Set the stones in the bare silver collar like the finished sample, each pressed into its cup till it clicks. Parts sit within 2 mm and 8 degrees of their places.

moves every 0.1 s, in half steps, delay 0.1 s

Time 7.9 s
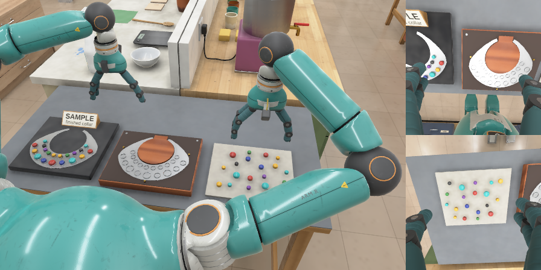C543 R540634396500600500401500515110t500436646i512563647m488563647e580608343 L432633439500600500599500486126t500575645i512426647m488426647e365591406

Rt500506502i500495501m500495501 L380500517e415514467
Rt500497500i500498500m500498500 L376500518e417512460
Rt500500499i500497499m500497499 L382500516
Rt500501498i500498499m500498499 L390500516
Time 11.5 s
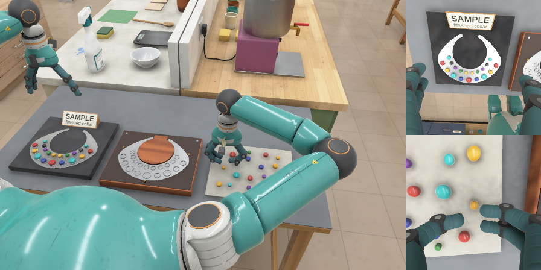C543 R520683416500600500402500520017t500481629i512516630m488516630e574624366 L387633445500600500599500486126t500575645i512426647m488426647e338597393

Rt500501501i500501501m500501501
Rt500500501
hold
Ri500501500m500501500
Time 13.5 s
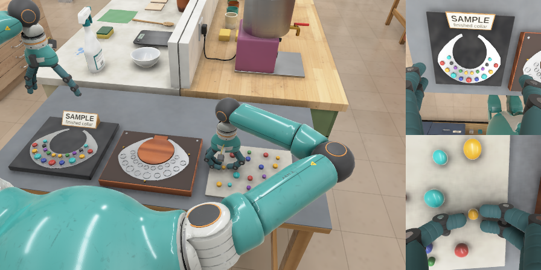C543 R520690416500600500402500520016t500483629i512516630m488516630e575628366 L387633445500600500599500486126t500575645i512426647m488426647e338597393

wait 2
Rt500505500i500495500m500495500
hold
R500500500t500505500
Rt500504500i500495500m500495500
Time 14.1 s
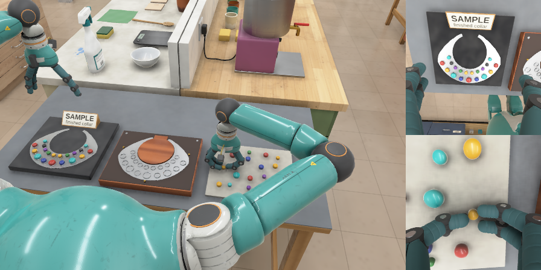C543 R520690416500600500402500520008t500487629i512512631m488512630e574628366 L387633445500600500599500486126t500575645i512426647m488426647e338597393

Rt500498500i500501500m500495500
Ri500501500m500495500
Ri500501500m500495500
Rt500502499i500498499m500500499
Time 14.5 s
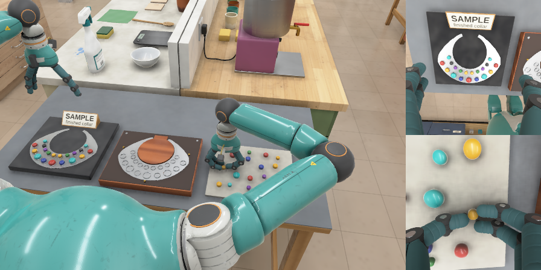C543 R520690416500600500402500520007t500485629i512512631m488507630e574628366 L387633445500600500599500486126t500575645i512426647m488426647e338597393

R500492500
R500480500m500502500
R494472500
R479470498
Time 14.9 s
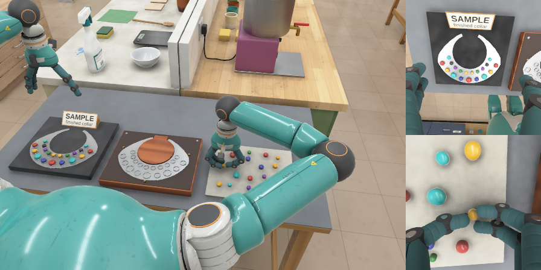C543 R519686416500600500402500520005t500487629i512512630m488507630e574626366 L387633445500600500599500486126t500575645i512426647m488426647e338597393

R455462497
R432446495
R411444495e452478558
R398456495
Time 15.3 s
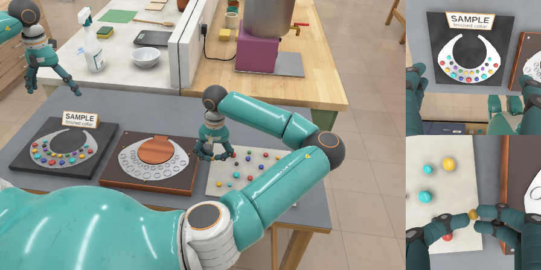C543 R505676415500600500402500520005t500487629i512512630m488508630e567623375 L387633445500600500599500486126t500575645i512426647m488426647e338597393

R391474492
R389490493
R389498493
R389500493e413492557
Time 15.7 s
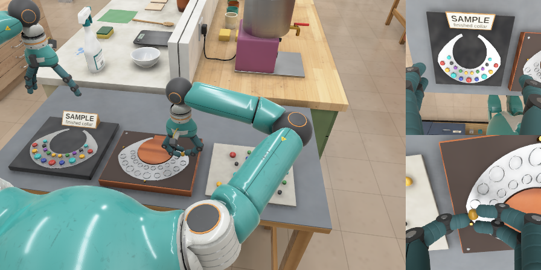C543 R481672414500600500402500520005t500487629i512512630m488508630e551622390 L387633445500600500599500486126t500575645i512426647m488426647e339597393

R398506493
R408516494
R428520496
R453516497
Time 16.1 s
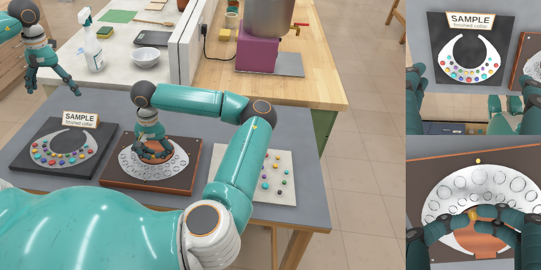C543 R461675413500600499402500520005t500487629i512512630m488508630e534623399 L387633445500600500599500486126t500575645i512426647m488426647e339598393

R477512499
R492510500
hold
R502502499
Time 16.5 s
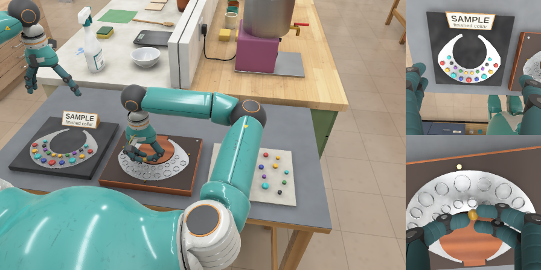C543 R457677412500600500402500520005t500487629i512512630m488508630e531624400 L387633445500600500599500486126t500575645i512426647m488426647e339598393

hold
R500500500
hold
R499506498
R501518496
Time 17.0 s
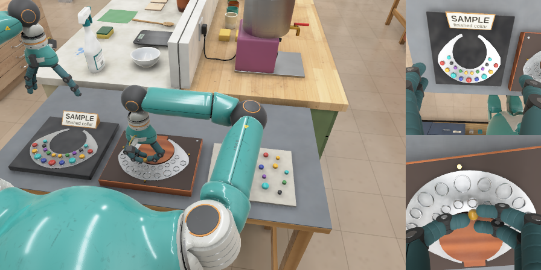C543 R457678412500600500402500520005t500487629i512512630m488508630e531624400 L387633445500600500599500486126t500575645i512426647m488426647e338598393

R501522496
R499520498
R500516500
R500512500
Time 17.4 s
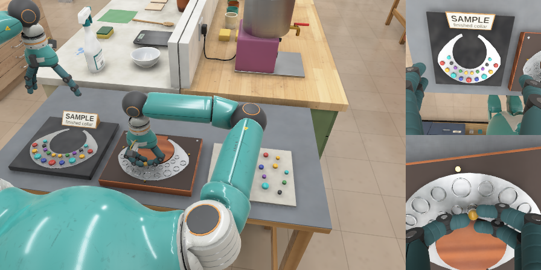C543 R457682412500600500402500520005t500487629i512512630m488508630e531627401 L387633445500600500599500486126t500575645i512426647m488426647e338598393

R500508500
hold
hold
hold
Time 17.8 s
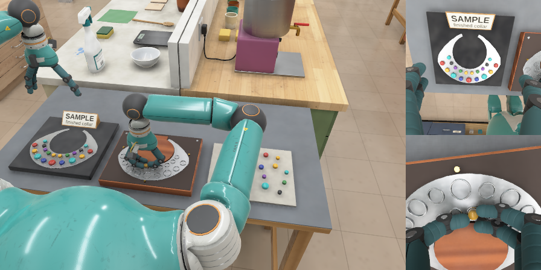C543 R457683412500600500402500520005t500487629i512512630m488508630e531628401 L387633445500600500599500486126t500575645i512426647m488426647e338598393

Ri500499500
Rt500499500i500499500
Rt500498500i500502500m500502500
Rt500497500i500503500m500503500
Rm500503500
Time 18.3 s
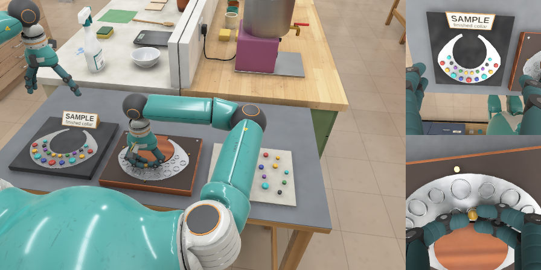C543 R457683412500600500402500520007t500486629i512512631m488508630e531628401 L387633445500600500599500486126t500575645i512426647m488426647e338598393

Rt500498500
hold
hold
R500494500t500501500m500504500
R500484500
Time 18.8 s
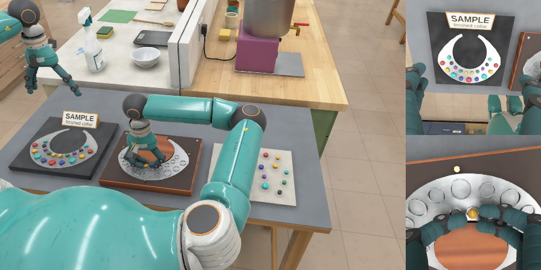C543 R457683412500600500402500520012t500484629i512514631m488511630e531627401 L387633445500600500599500486126t500575645i512426647m488426647e338598393

R493482498
R480488496
R476500497
R487510500
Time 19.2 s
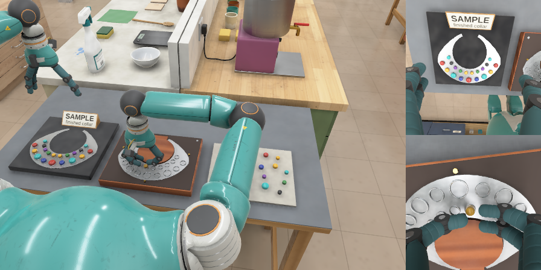C543 R455680411500600500402500520013t500485629i512515631m488514630e528626401 L387633445500600500599500486126t500575645i512426647m488426647e338598393

R498516501
R502522499
R499526498t500499502
R498522499500500500500
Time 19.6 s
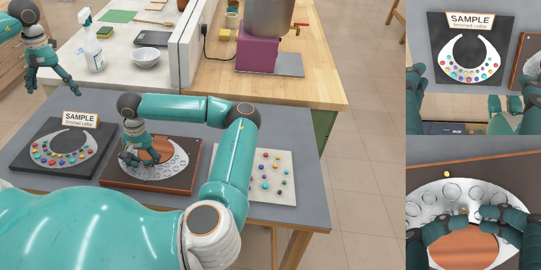C543 R454682411500600500402500520011t500486626i512515631m488514630e528627402 L387633445500600500599500486126t500575645i512426647m488426647e339598393

Rt500497506
hold
Rt500497507
R498506501t500494508i500502500m500502500
R498488501t500493509
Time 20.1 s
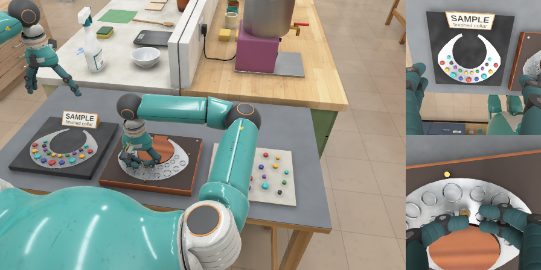C543 R454682411500600500402500520011t500486626i512515631m488514630e528627402 L387633445500600500599500486126t500575645i512426647m488426647e338598393

R507476502t500492508
R522470504
R545472510t500501498e539478484
R570480517t500503496
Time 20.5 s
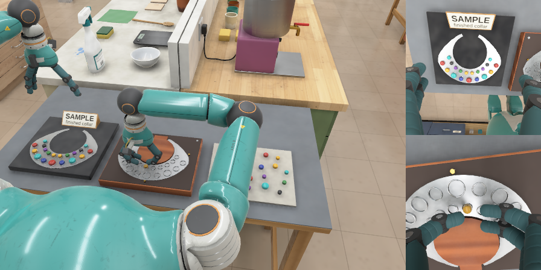C543 R457677412500600500402500520020t500479634i512516631m488516630e532624400 L387633445500600500599500486126t500575645i512426647m488426647e338597393

R590488523
R604496528t500502497
R611498530
R611500530t500501499
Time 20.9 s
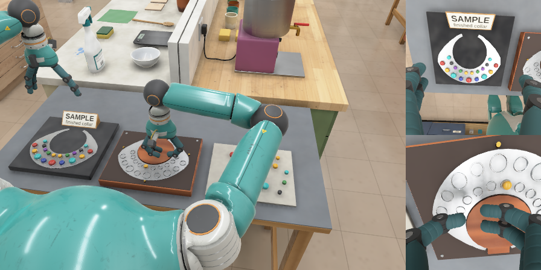C543 R478675417500600500402500520017t500482630i512516631m488516630e550624391 L387633445500600500599500486126t500575645i512426647m488426647e338597393

R611502530500500500500e570498446
R610500528e565496443
R610500528e555498446
R611500530e544496452
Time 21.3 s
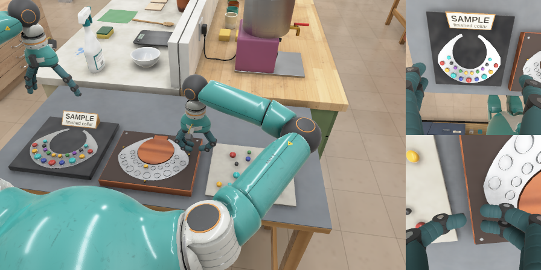C543 R503675424499600500402499520016t500483629i512516631m488516630e565624379 L387633445500600500599500486126t500575645i512426647m488426647e338598393

R611508530e540500453
R611522530e536504454
R604534528
R593540527
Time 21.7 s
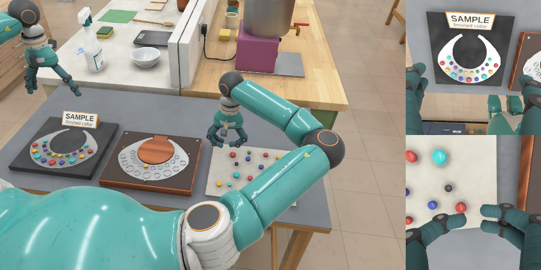C543 R527678430499600500402499520016t500483629i512516631m488516630e572624369 L387633445500600500599500486126t500575645i512426647m488426647e338597393

R572538518
R548524513
R525512507
R509504503
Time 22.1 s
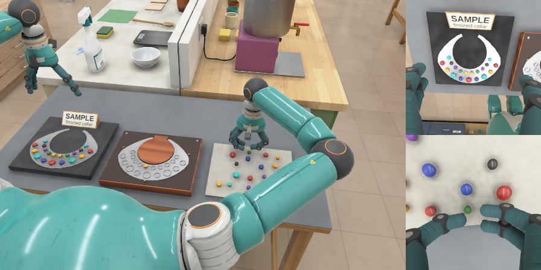C543 R542685434500600500402500520016t500483629i512516631m488516630e574627367 L387633445500600500599500486126t500575645i512426647m488426647e338598393

hold
hold
R498500499
R500508500
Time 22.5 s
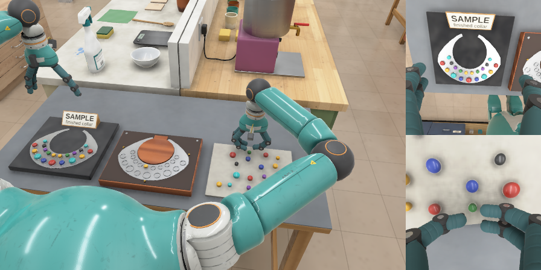C543 R542685434500600500402500520016t500483629i512516631m488516630e574627367 L387633445500600500599500486126t500575645i512426647m488426647e338598393

R502520499
R502524499
R500520500
R501514502
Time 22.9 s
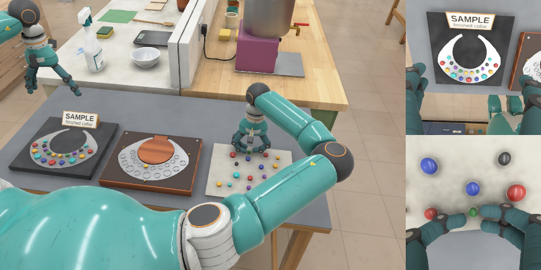C543 R542689434500600500402500520016t500483629i512516631m488516630e574628367 L387633445500600500599500486126t500575645i512426647m488426647e338598393

R500508500
hold
R500502500
hold
Rt500504500i500495500m500495500
R500500500
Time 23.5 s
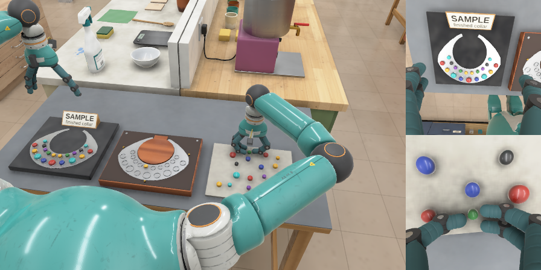C543 R542690434500600500402500520015t500483629i512516630m488516630e574629367 L387633445500600500599500486126t500575645i512426647m488426647e338598393

Rt500504500
Rt500503500i500495500m500495500
Rt500503500i500495500m500495500
Rt500498500i500501500
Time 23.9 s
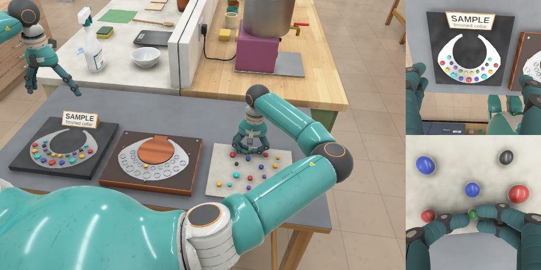C543 R542690434500600500402500520006t500487630i512511631m488510630e574629367 L387633445500600500599500486126t500575645i512426647m488426647e338598393

Ri500501500m500495500
Rt500501499i500499499m500501500
Ri500497499m500501499
Rm500501500
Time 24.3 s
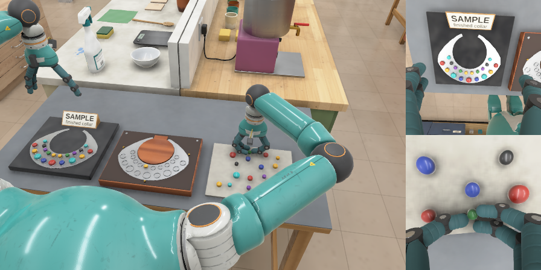C543 R542690434500600500402500520006t500486629i512511630m488508630e574629367 L387633445500600500599500486126t500575645i512426647m488426647e338598393

R500494500
R500480500
R491470498
R478470496
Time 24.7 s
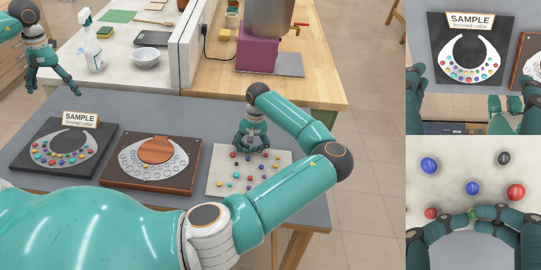C543 R542686434500600500402500520005t500487629i512511631m488508630e574628367 L387633445500600500599500486126t500575645i512426647m488426647e338598393

R455460490500498500500
R428440484500496500500e485476519
R406446480500494500500e479478527
R393472475500494500500e473488535
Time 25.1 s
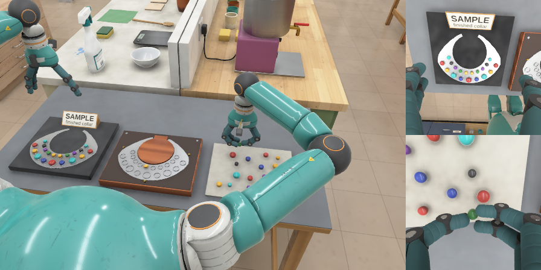C543 R527676431500600501402500517005t500487629i512511631m488508630e571623371 L387633445500600500599500486126t500575645i512426647m488426647e339598393

R386494475498494501500e464498546
R384500476498492501500
R386502475498494501500
R386500475500494500500
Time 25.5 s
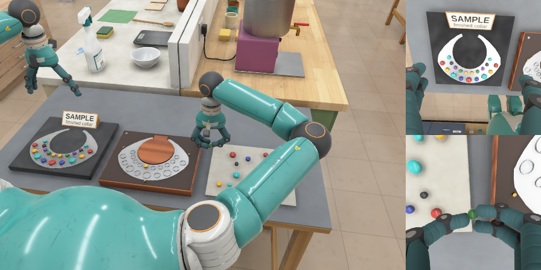C543 R502675425500600500401500513005t500487629i512511631m488508630e562624382 L387633445500600500599500486126t500575645i512426647m488426647e339597393

R386500473501494502500
R388500475501494502500e428496553
R384500476500494500500e422496552
R384500476500494500500e414496548 Le499498498
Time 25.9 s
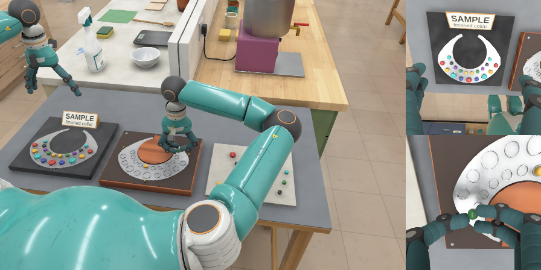C543 R476675420500600500400500508005t500487629i512511631m488508630e546624394 L387633445500600500599500486126t500575645i512426647m488426647e339598393

R393506475500494500500
R404514478501494502500
R426522482
R452516491501496502500
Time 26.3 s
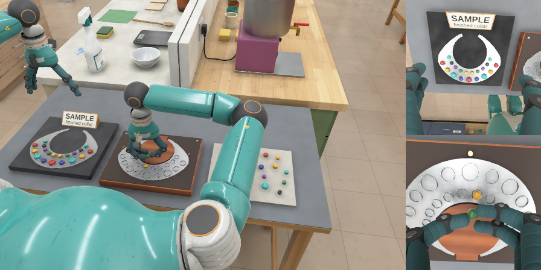C543 R455678415500600500400500504005t500487629i512511631m488508630e528625401 L387633445500600500599500486126t500575645i512426647m488426647e339597393

R474512495
R491510498
R500506500
hold
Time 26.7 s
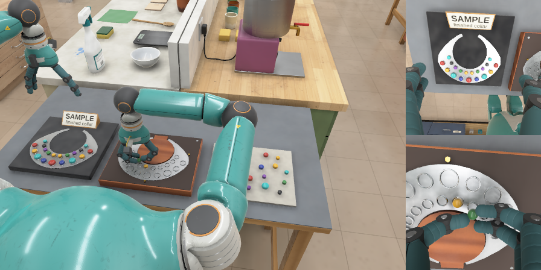C543 R452680414500600500400500503005t500487629i512511631m488508630e526626402 L387633445500600500599500486126t500575645i512426647m488426647e339597393

hold
hold
R500510500
R500518500
R500516500
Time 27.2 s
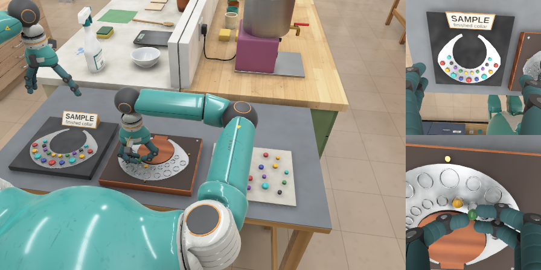C543 R452681414499600500400499503005t500487629i512511631m488508630e526627402 L387633445500600500599500486126t500575645i512426647m488426647e339597393

R500510500
hold
R499502498
hold
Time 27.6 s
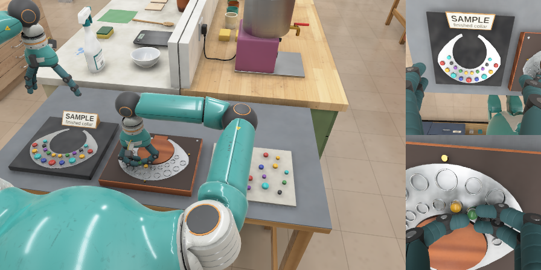C543 R452683414500600500400500503005t500487629i512511631m488508630e526628402 L387633445500600500599500486126t500575645i512426647m488426647e338597393

hold
Ri500499500
Rt500501500
Rt500499500i500501500m500501500
Rt500498500i500502500m500503500
Rt500496500i500504500m500504500
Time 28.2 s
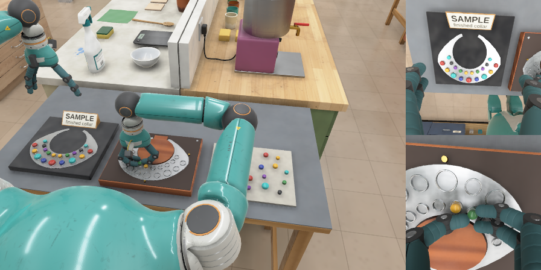C543 R452683414499600500400499503006t500486629i512511631m488508630e526628402 L387633445500600500599500486126t500575645i512426647m488426647e338597393

Rt500497500i500503500
hold
Rt500501500
R500498500t500501500
R500490500
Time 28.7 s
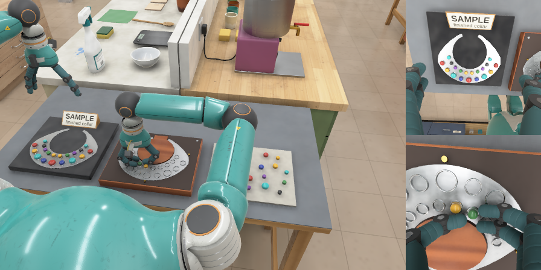C543 R452683414500600500400500503012t500484629i512514631m488511630e526628402 L387633445500600500599500486126t500575645i512426647m488426647e339597393

R498482501m500503500
R486484496
R477494492
R484504494
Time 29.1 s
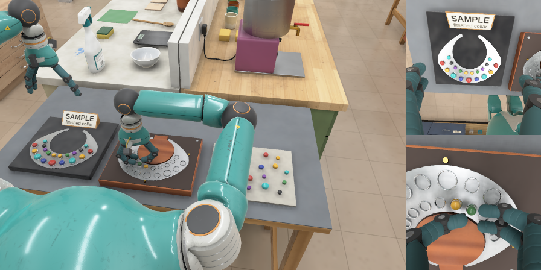C543 R450680413499600500400499503012t500484629i512514631m488513630e523627403 L387633445500600500599500486126t500575645i512426647m488426647e339597393

R493512498
R500520500
R500526500
R499524498
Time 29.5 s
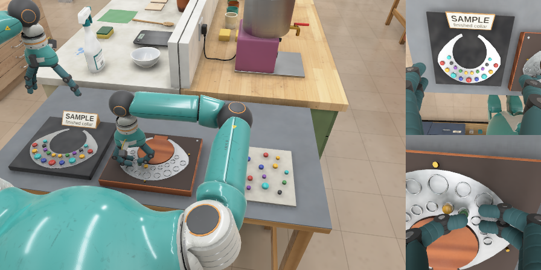C543 R449682413500600501400500503012t500485627i512514631m488514630e523628403 L387633445500600500599500486126t500575645i512426647m488426647e339597393

R498520499t500499504
Rt500498506
R496518499498500501500t500498507
hold
R496516499t500495508i500502500m500502500
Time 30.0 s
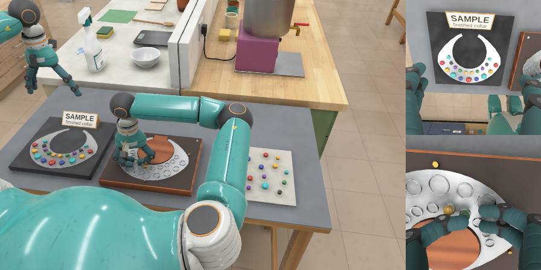C543 R449682413500600501400500503011t500486625i512514631m488514630e523628403 L387633445500600500599500486126t500575645i512426647m488426647e339597393

R496500499t500495509e500492500
R499482498t500494509
R516472499498504501500
R538468501500508500500t500497502
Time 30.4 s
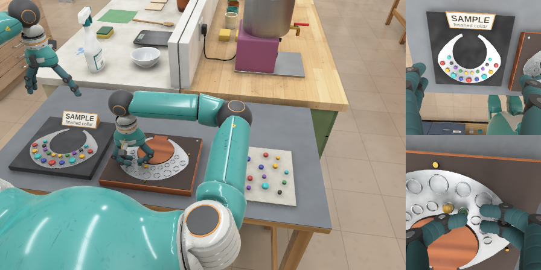C543 R449680413500600500400500503017t500481634i512516631m488516630e524625403 L387634445500600500599500486126t500575645i512426647m488426647e338598393

R568476503500512500500t500501497
R594486501500518500500t500502495
R614494504500522500500
R624498505500524500500e612496442
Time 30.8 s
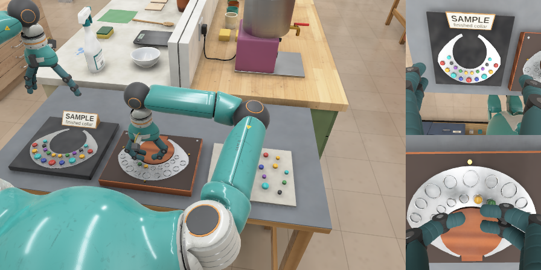C543 R466675413500600500401500514017t500482631i512516631m488516630e542624396 L387633445500600500599500486126t500575645i512426647m488426647e339597393

R628500504500526500500t500501499e609492430
R628502502498526501500
R628502502498526501500
R628500504499526498500
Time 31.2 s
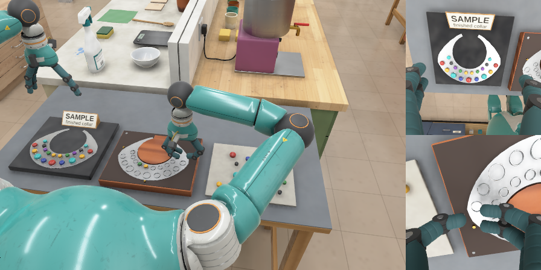C543 R494675414499600500406499534016t500483630i512516631m488516630e564623379 L387633445500600500599500486126t500575645i512426647m488426647e338597393

R628500504499524498500
R626502504500524500500
R626512504500526500500e546484416
R626524504499526498500
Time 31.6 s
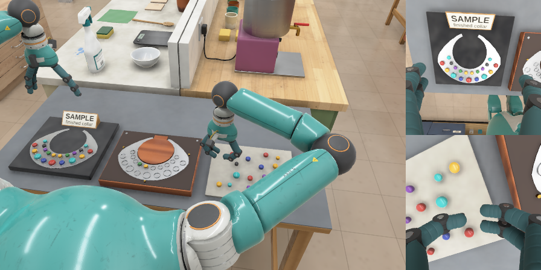C543 R523675415499600500414499551016t500483630i512516631m488516630e577621360 L387633445500600500599500486126t500575645i512426647m488426647e338597393

R616536503499522498500
R597542503500518500500
R570534502502514499500
R540520503501508498500
